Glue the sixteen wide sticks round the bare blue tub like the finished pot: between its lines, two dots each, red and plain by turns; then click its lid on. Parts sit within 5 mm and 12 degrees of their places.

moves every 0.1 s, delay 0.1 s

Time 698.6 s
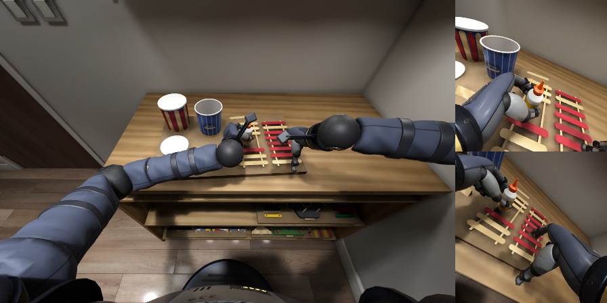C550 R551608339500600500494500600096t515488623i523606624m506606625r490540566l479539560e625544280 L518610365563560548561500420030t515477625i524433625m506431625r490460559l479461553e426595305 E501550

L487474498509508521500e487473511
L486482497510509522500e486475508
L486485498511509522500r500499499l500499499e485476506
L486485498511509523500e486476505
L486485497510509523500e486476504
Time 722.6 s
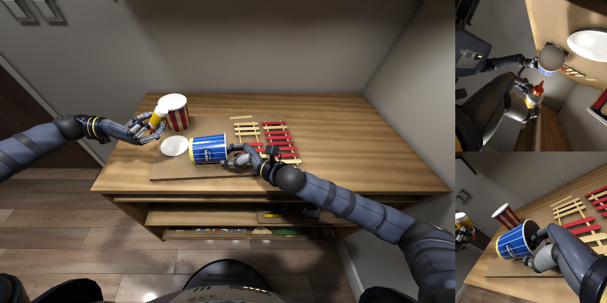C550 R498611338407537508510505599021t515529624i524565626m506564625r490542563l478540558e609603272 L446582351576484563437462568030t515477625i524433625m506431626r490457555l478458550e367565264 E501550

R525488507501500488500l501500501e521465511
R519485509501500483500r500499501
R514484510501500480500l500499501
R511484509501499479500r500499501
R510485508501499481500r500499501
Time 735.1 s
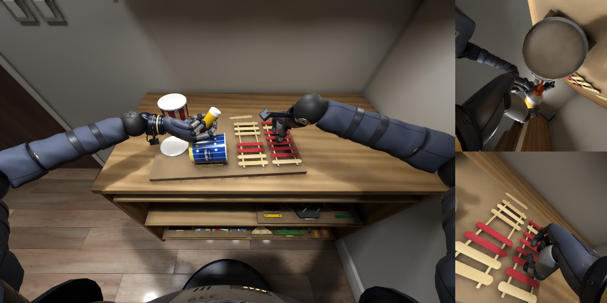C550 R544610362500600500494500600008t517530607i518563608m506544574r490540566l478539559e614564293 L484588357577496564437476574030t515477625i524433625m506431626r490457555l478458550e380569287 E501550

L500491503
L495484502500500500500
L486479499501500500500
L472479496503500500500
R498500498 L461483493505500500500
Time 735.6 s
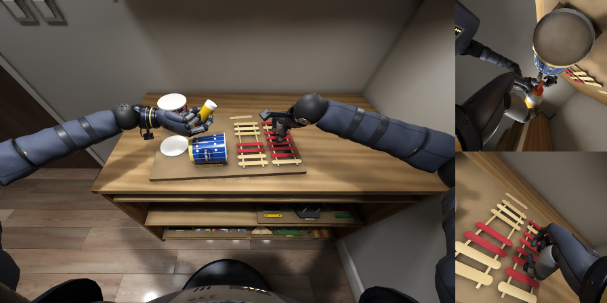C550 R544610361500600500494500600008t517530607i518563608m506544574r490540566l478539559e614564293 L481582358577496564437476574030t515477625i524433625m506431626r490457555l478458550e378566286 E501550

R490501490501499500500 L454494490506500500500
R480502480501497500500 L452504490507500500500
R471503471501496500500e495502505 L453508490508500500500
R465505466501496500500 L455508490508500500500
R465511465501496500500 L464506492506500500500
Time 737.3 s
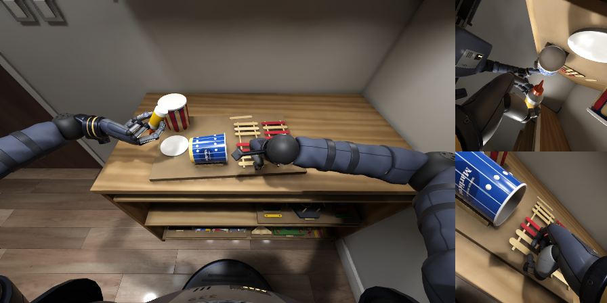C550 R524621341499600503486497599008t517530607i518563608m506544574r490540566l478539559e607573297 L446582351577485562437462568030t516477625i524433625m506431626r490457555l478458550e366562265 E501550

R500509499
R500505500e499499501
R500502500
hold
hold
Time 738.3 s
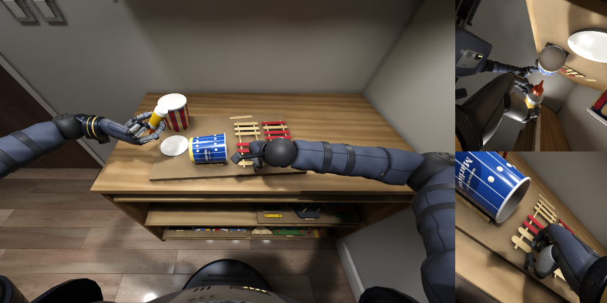C550 R524624341500600503486497599004t517533607i518560609m506543574r490540566l478539559e607573297 L446582351577485562437462568030t516477625i524433625m506431626r490457555l478458550e366562265 E501550

Rm500500497r500500497l501500497
R501493500t501504498i501496498m500500497r500500497
R500482500501500500500t500504498m500500497r500500497l501500497
R498469500503500500500m500500497r500500497
R496459499507500500500m500500497l500501498
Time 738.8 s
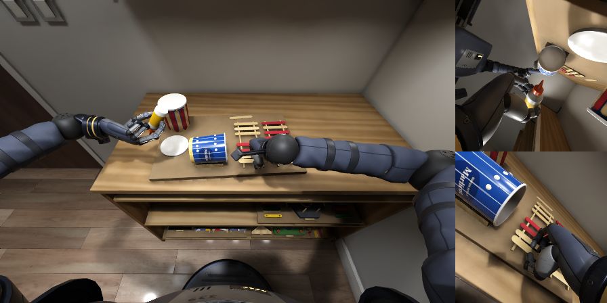C550 R524619341500600504486496599004t518533606i519560608m506544570r490540562l479539556e607572297 L446582351577485562437462568030t516477625i524433625m506431626r490457555l478458550e366562265 E501550

R493454498511501499500m500500497r500501498e495482509
R488454498513501499500e489481513
R482461498515501499500m500501498r500501498l500501499e482487516
R476474497516501499500e473496518
R469487496517501499500e465501521
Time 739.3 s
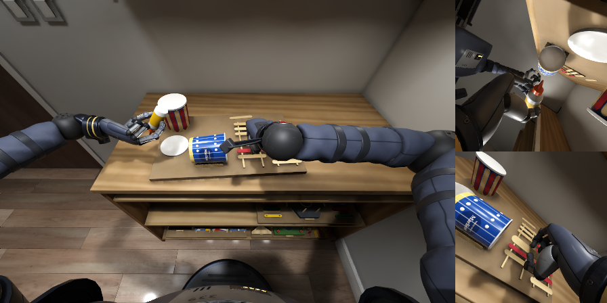C550 R517597341501596527487474596004t518533606i518560608m506544566r490541559l479541554e602563303 L446582351577485562437462568030t516477625i524433625m506431626r490457555l478458550e366562265 E501550

R465497496517501499500e458506521 Le500497501
R461503495517501499500e452511519
R457507493516501499500e446512517
R455512492515501499500e442513513
R455514492514501499500e442513508
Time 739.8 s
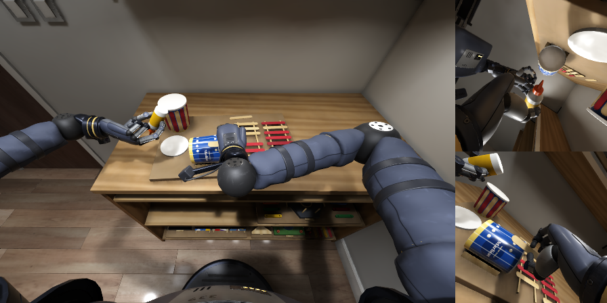C550 R496596339504584555488446583004t518533606i518560608m506545565r490541559l479541553e579567313 L446582351577485562437462568030t516477625i524433625m506431626r490457555l478458550e366561265 E501550

R464515495511501500500e455512503
R479516502506500500500
R492512506503500500500
R498506504
hold
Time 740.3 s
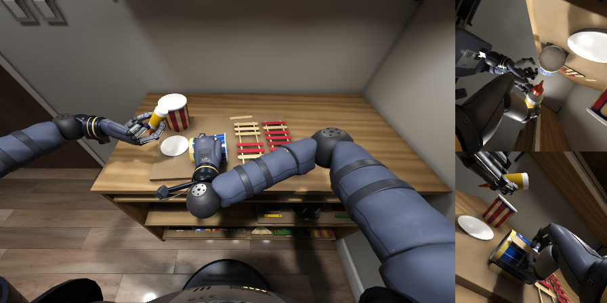C550 R483603340505575566488435575004t518533606i518560608m506545565r490541559l479541553e559573315 L446582351577485562437462568030t516477625i524433625m506431626r490457555l478458550e366562265 E501550

hold
hold
hold
hold
R501501501502498496500
R501502501504496493500
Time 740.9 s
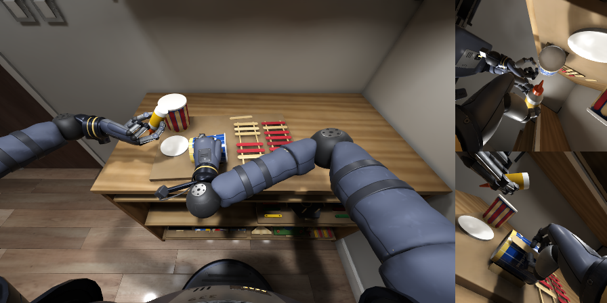C550 R483604340505575566488435575004t518533606i518560608m506545565r490541559l479541553e559573315 L446582351577485562437462568030t516477625i524433625m506431626r490457555l478458550e366562265 E501550

R501503502503497495500
R501502502
R501502503
R500502502
R500502501
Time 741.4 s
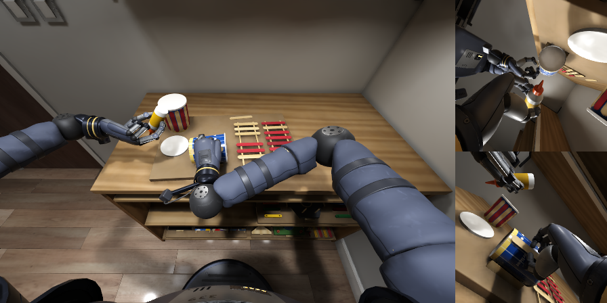C550 R483605341507572569481433572004t518533606i518560608m506545565r490541559l479541553e560572315 L446582351577485562437462568030t516477625i524433625m506431626r490457555l478458550e366562265 E501550

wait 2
Rt500503499r500501500
Rt500501500i500499500
Rt500499500i500501500r500499500
Rt500497501i500502500r500499500
Rt500496500i500504500
hold
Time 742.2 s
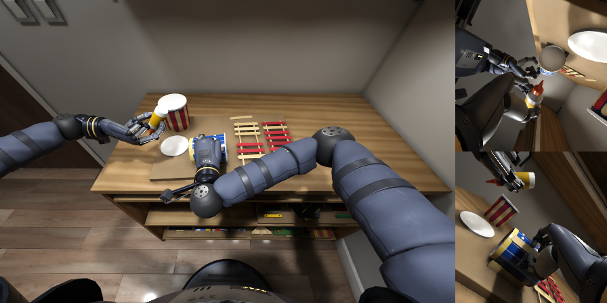C550 R483605341507572569481433572006t518532607i518561608m506545565r491541559l479541553e560572315 L446582351577485562437462568030t516477625i524433625m506431626r490457555l478458550e366562265 E501550

Ri500503500
R500500500i499502500m500499504r500500502l500499502
Rm500500506r500500504l500499504
R500498498m500500506l500499504
R501495495m500500504r499501503l500499503
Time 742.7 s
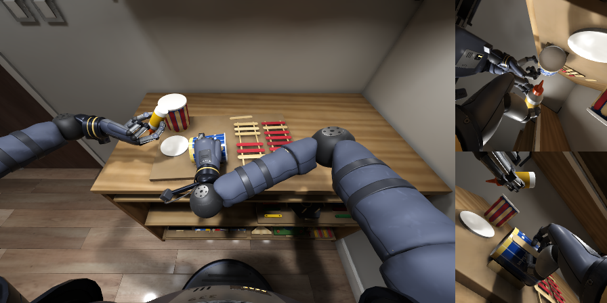C550 R483605341507572569481433572011t518529606i518565608m506544569r491541561l478540555e560572315 L446582351577485562437462568030t516477625i524433625m506431626r490457555l478458550e366562265 E501550

R504488491498500500500r499500502l500500502
R510483490494500500500m500500502r500500502e509490502
R521484496488500501500l501500501e524489500
R531488504483501502500t500501500m500500501r500499502e541491497 Lt499490498
R536491509482501503500t500503499i501497499m500500499r500499500e548491493
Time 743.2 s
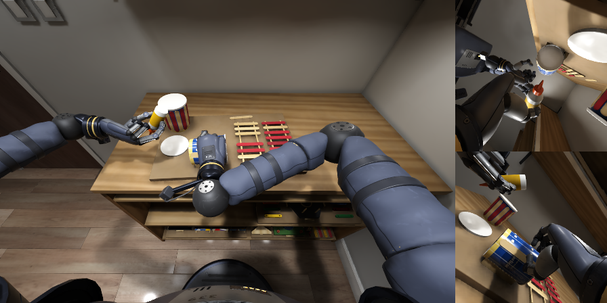C550 R488599338507578562482440578011t518529606i517565608m506544574r490541565l478539559e565569316 L446582351577485562437462568030t516477625i524433625m506431626r490457555l478458550e367562265 E501550

R536494511481500503500t500502500i500498500m500500501r500500501
R536503515481500502500t500502499i500498499m500499500r500501500
R536512521481500502500t500499500i499500500m500500501r500500501
R536520527481500503500t500501499i500498499m500500499r500500499
R536526530482501503500t500503499i501496499m500500497r500500497l500500497e535501481
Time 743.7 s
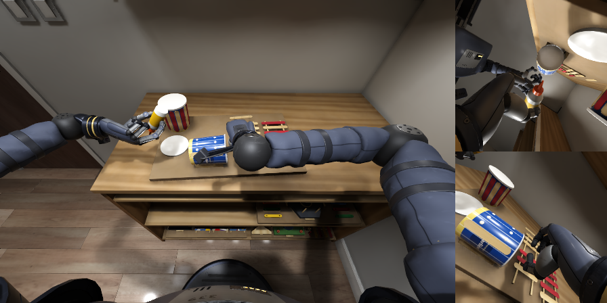C550 R507600344503595531484470594007t518531606i518563607m506543574r490540566l479539559e591566309 L446582351577485562437462568030t515476625i524433625m506431626r490457555l478458550e366562265 E501550

R533532528483501502500t500500501i500500501m500500501r500500501l500500501e524502485
R528535524486500502500m500500502r500500501l500500501e516506488
R517533514491500501500r500500502
R507527505
R502515501
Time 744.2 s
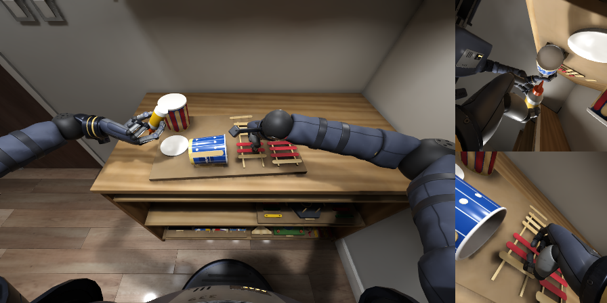C550 R523617356500600503486497599007t518531606i518563608m506543574r490540566l479539559e603569301 L446582351577485562437462568030t515476625i524433625m506431626r490457555l478458550e366561265 E501550

R500505500
hold
hold
hold
R499505498
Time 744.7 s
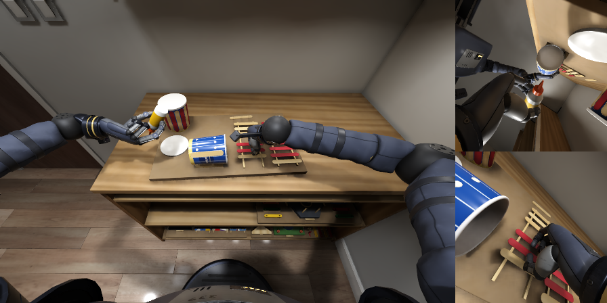C550 R523621357500600502486498599007t518531606i518563608m506543574r490540566l479539560e603571301 L446582351577485562437462568030t515476625i524433625m506431626r490457555l478458550e366561265 E501550

R499509497
R499508498
R500505500 Lt501490498i499505499
hold
hold
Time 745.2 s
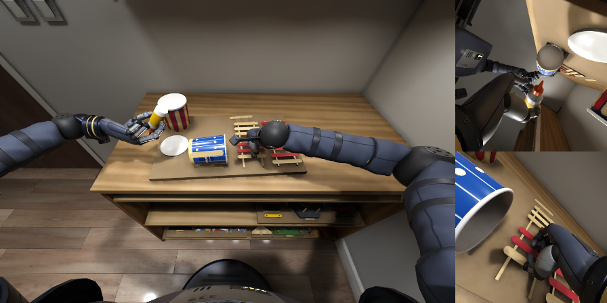C550 R523624356500600503486498599007t518531606i518563608m506543574r490540566l479539560e602573300 L446582351577485562437462568030t515476625i524433625m506431626r490457555l478458550e366561265 E501550

Rt500504500i501495500
Rt500505500
Ri501494499
Rt500500499i500498498
Rt500502498i500495497m500500498r500500498l500500498
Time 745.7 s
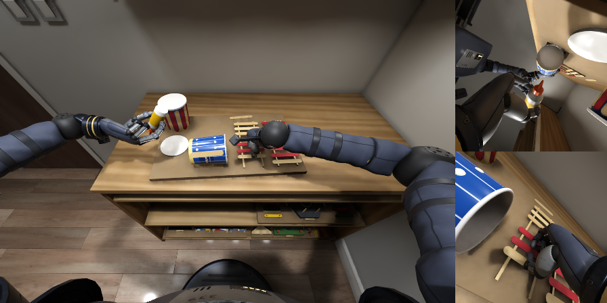C550 R523624356500600503486497599004t518533607i518561609m506543575r490540566l479539560e602573301 L446582351577485562437462568030t516477625i524433625m506431626r490457555l478458550e366561265 E501550

Rt500504497m500500497r500500497
R500498500m500500497r500500497l501500497
R500486499t500505498i501495498m500500497r500500497
R499472497501500500500m500500497r500500497l501501498
R497460491504501500500m500500497r500500497l500500498e503481503
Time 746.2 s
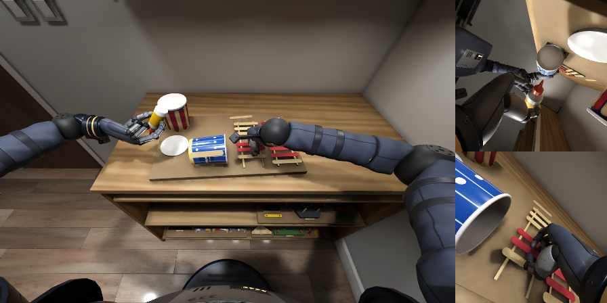C550 R523620356500600503486497599004t517533606i518560608m506543570r490540562l479539556e602572301 L446582351577485562437462568030t516477625i524433625m506431626r490457555l478458550e366561265 E501550

R495452485506501499500e502478504
R491450480508501499500m500500497r500500497l500500498e498479506
R484455478509501499500e488481511
R471469479512501498500m500500497r500501498l500501498
R458483480514501497500
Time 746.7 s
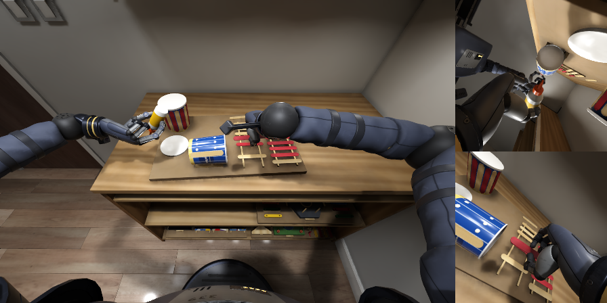C550 R517596347501598517488483598004t517532607i518560608m506543566r491540558l479540553e601561304 L446582351577485562437462568030t516477625i524433625m506431626r490457555l478458550e366561265 E501550

R450496482513502497500m500501498r499501499l500501498
R447504485512502498500e439503523
R447509488511501499500m500501498r500501499l500501499
R451512491510501499500
R466516497507501499500
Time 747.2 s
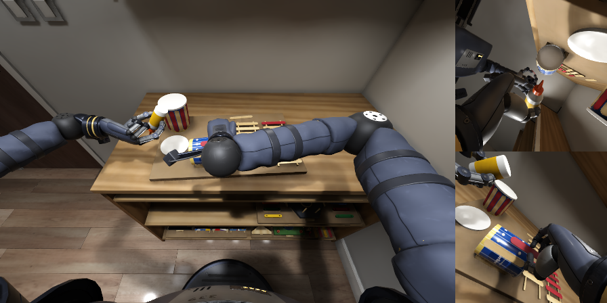C550 R493595340505592538489463592005t517532607i518560608m506544563r490541557l478541551e572562316 L446582351577485562437462568030t516477625i524433625m506431626r490457555l478458550e366561265 E501550

R482517503t501505497r499501499
R494511503501500500500
R499504501
hold
hold
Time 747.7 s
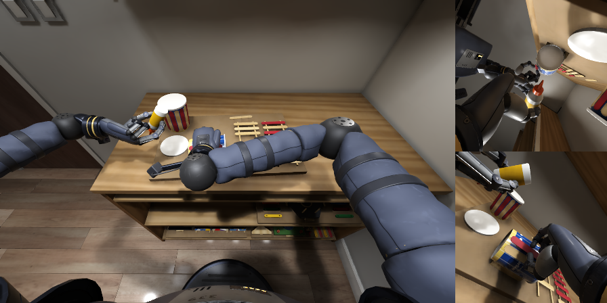C550 R482601340507590544490457590005t518533606i518560609m506545562r490542556l478542551e560566316 L446582351577485562437462568030t516477625i524433625m506431626r490457555l478458550e366561265 E501550

hold
hold
hold
R501501500501496500500
R502502500501494501500e512495500
R502502501501496501500
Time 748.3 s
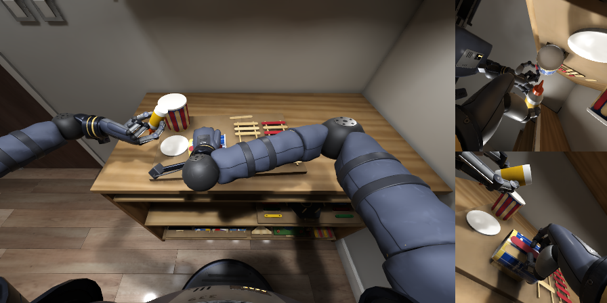C550 R483602340505589545486456589005t518533606i518560609m506545562r490542556l478542551e562566316 L446582351577485562437462568030t516477625i524433625m506431626r490457555l478458550e366561265 E501550

R502503502
R500503501
R500503501
hold
hold
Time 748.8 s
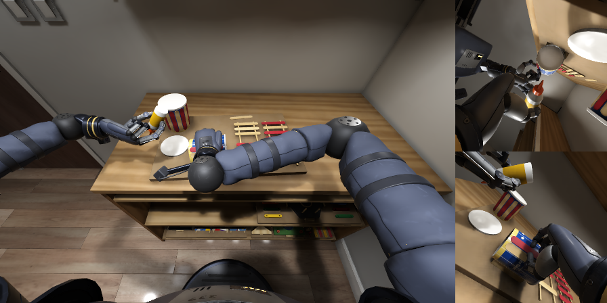C550 R483603341504589545485456588005t518533606i518560609m506545562r490542556l478542551e564566316 L446582351577485562437462568030t516477625i524433625m506431626r490457555l478458550e366562265 E501550

hold
Rt500504499i501496498
Rt500501499i500499499
Rt500499500i500501500
Rt500497500i500502500 Lt499490498
R500500500t500496500i500504500
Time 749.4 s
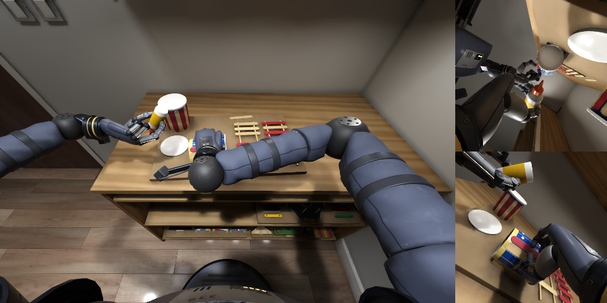C550 R483603341504589545485456588006t518532606i518561608m506545562r490542556l478542551e564566316 L446582351577485562437462568030t516477625i524433625m506431626r490457555l478458550e366562265 E501550

Ri499505500m500499503r500499502l500499501
Ri499503499m500499507r501497503l501497503
Rm500499508r500499506l501498505
Rm500500506r500499504
R500498498m500500505l500500502
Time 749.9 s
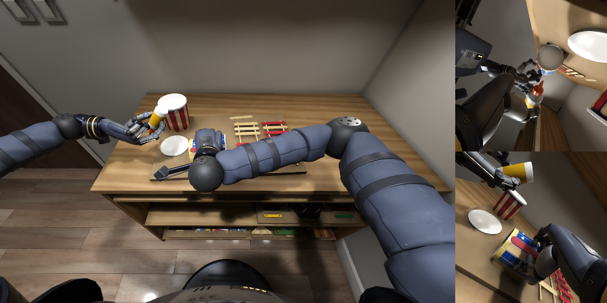C550 R483604341504589545485456588011t518529606i517565608m506543569r490540560l479539554e564566316 L446582351577485562437462568029t515476625i524433625m506431626r490457555l478458550e366562265 E501550

R501494497t499500500r500500502l500500502
R506486495498500500500r500500502
R514480495495500500500t500501500r500500504l501500503
R531483500490500501500t500503499i500498499r500500502
R546491507486500501500t500502500i500498500r500500502e555491490
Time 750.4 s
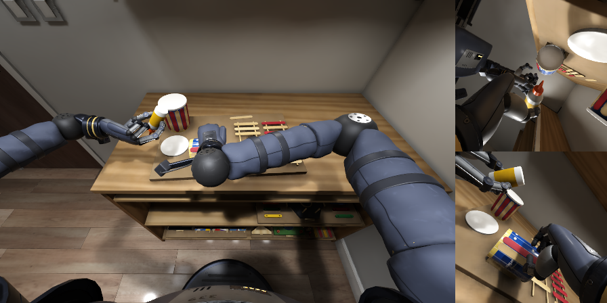C550 R487597339503591541485460590010t517529606i517565608m507543574r490540565l479539559e567564316 L446582351577485562437462568029t515476625i524433625m506431626r490457555l478458550e367562265 E501550

R552502512484500502500i500498500r500501500e559496483
R550511513484500502500t500503499i500496499m500500497r500500497l500500498e554500479
R545522514486500501500t500499500i500499500m500500501r500500501l500500501
R540530515488500501500t500502499i500497499m500500499r500500499l500500499
R535536514489500501500t500499501i500501501m500500502r500500502l500500501
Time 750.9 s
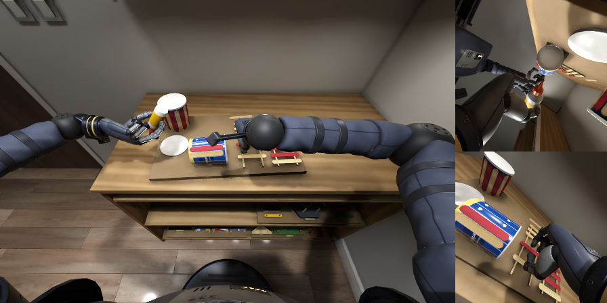C550 R513603345501599514485486598006t517531606i518562607m507543573r490540565l479539559e595563307 L446582351577485562437462568029t515476625i524433625m506431626r490457555l478458550e366561265 E501550

R530538512491500501500r500500501
R518534507495500500500 Lt501490498
R506527502498500500500e503509495
R501515500
R500505500
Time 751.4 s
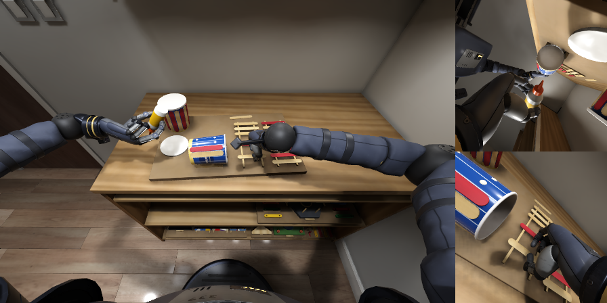C550 R523620348500600502485498599007t517531606i518563608m507543574r490540566l478539559e605570299 L446582351577485562437462568030t515477625i524433625m506431626r490457555l478458550e366562265 E501550

hold
hold
hold
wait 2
R500505500
R499509500
